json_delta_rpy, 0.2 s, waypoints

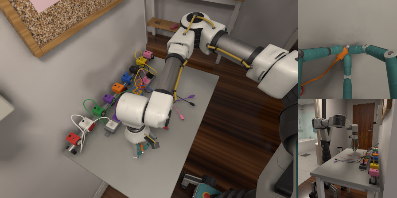R 448 9 28, 0 1 -100, 70 71 1, 8, tips 0 -15 199, 8 3 198, -6 4 198. Base. Camera 277 201 681, 32 -53 -79, -88 -47 -4

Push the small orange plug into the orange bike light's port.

{"arm": {"position": {"x": -14.5, "y": -10.3, "z": -1.1}, "rotation": {"roll": 0.0, "pitch": 0.0, "yaw": 11.4}, "grip": 0.08, "thumb": {"thumb_x": 1.0, "thumb_y": 23.5, "thumb_z": -9.0}, "index": {"index_x": -14.0, "index_y": -17.9, "index_z": -9.1}, "middle": {"middle_x": 6.0, "middle_y": -18.0, "middle_z": -6.0}}, "base": {"forward": -0.1, "left": -0.1, "turn_left": 0.0}}
